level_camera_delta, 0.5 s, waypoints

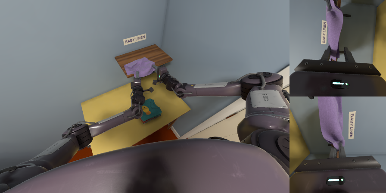R 70 474 570, -47 10 88, -5 -99 9, 7. L -53 498 510, -6 3 100, 0 100 -3, 41. Base. Camera 841, 0 83 55, 100 0 0

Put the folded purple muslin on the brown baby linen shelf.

R500500500500500500498 L504488487498500499487 B500500500
